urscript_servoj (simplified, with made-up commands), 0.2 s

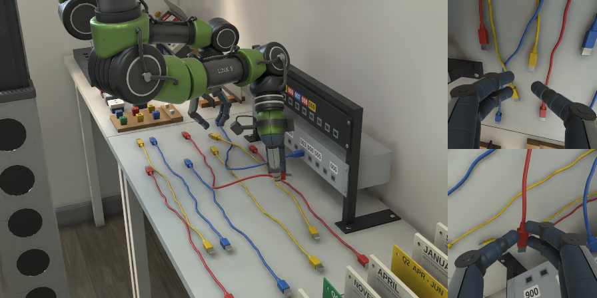R joints -21 -5 90 -27 -106 -43, 403 -147 907, 15 6 -99, 43 89 11, 7, tips 0 -12 144, 12 11 146, -12 12 147. L joints -1 -4 86 -1 -111 0, 393 218 885, 18 1 -98, -98 4 -18, 22, tips 0 20 145, 12 -19 147, -12 -19 147. Torso joints 840. Base. Camera -118 -1195 1527, 32 84 -43, 93 -37 -3
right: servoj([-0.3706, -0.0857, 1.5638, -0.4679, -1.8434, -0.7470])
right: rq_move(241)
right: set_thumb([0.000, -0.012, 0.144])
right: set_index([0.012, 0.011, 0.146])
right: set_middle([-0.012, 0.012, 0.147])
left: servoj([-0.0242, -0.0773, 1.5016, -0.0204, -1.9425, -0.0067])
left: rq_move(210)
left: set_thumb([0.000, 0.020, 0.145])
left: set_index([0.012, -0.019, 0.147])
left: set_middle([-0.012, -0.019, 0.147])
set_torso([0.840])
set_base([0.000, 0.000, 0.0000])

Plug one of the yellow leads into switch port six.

right: servoj([-0.4124, -0.0636, 1.5380, -0.5038, -1.7633, -0.8781])
right: rq_move(255)
right: set_thumb([0.000, 0.005, 0.136])
right: set_index([0.012, -0.002, 0.140])
right: set_middle([-0.012, -0.004, 0.140])
left: rq_move(211)
left: set_index([0.012, -0.019, 0.146])
left: set_middle([-0.012, -0.019, 0.146])
